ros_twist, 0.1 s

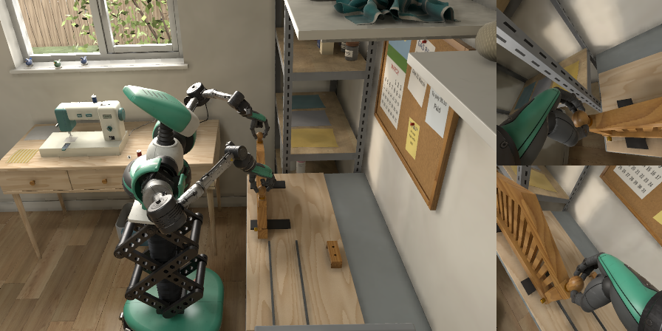R 440 -183 254, -1 1 -100, 90 43 0, 26, tips 15 29 123, 24 70 125, 6 70 125, -10 40 63, -21 39 57. L 441 267 247, 0 -1 -100, -91 -41 0, 23, tips 16 -29 124, 24 -66 124, 6 -68 124, -10 -40 63, -21 -39 57. Base. Camera 425 -1531 1185, -2 85 -52, 100 1 -3

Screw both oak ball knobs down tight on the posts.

right_twist: {linear: {x: 0.000, y: 0.000, z: 0.000}, angular: {x: 0.04, y: -0.02, z: -0.45}}
right_gripper: {position: 0.010}
right_thumb: {thumb_x: -0.002, thumb_y: 0.018, thumb_z: -0.013}
right_index: {index_x: 0.003, index_y: -0.028, index_z: -0.006}
right_middle: {middle_x: -0.005, middle_y: -0.028, middle_z: -0.006}
right_ring: {ring_x: 0.000, ring_y: -0.001, ring_z: -0.010}
right_little: {little_x: 0.005, little_y: 0.003, little_z: -0.012}
left_twist: {linear: {x: 0.000, y: 0.000, z: 0.006}, angular: {x: -0.01, y: -0.01, z: -0.50}}
left_gripper: {position: 0.008}
left_thumb: {thumb_x: 0.000, thumb_y: 0.000, thumb_z: 0.000}
left_index: {index_x: 0.000, index_y: 0.000, index_z: 0.000}
left_middle: {middle_x: 0.000, middle_y: 0.000, middle_z: 0.000}
left_ring: {ring_x: 0.000, ring_y: 0.000, ring_z: 0.000}
left_little: {little_x: 0.000, little_y: 0.000, little_z: 0.000}
cmd_vel: {linear: {x: 0.000, y: 0.000}, angular: {z: 0.00}}
